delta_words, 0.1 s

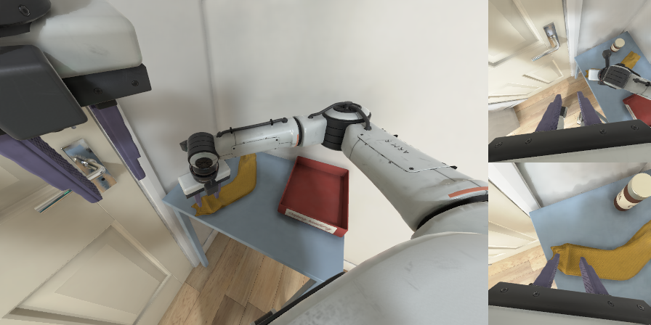R -124 462 331, -14 97 22, 83 0 56, 50. L -164 152 139, -22 95 22, 71 0 71, 40. Base. Head -25 42. Camera 502, 0 67 74, 100 0 0

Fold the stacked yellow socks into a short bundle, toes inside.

R down 2 away 1 ccw 1 L right 0 B500500500
